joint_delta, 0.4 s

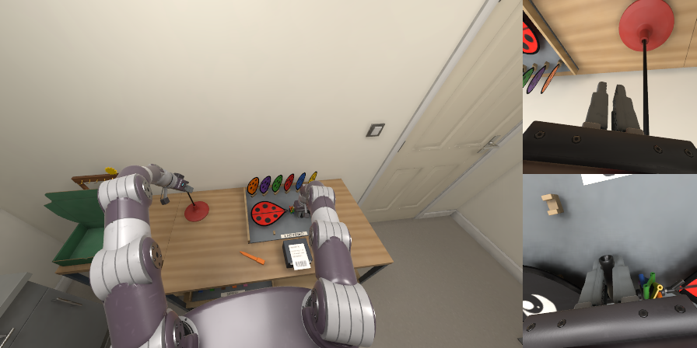R joints 17 92 -5 53 0 40 -15, 559 -343 32, 0 0 -100, 3 100 0, 14. L joints 14 55 9 63 37 41 -67, 653 247 272, 37 -31 -88, 48 87 -11, 12. Torso joints 853. Base. Camera 26 -14 933, 71 -12 -69, -17 -99 0

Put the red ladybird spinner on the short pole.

R500449509548500494500486 B500500500
